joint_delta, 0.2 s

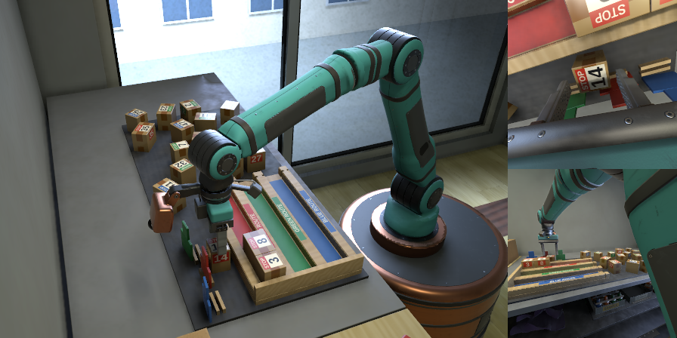R joints -36 22 81 0 77 21, 715 481 91, 1 0 -100, -25 97 0, 66. Camera 677 1324 852, -4 -83 -56, -100 5 0

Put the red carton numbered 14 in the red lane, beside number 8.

R501505518503481499500
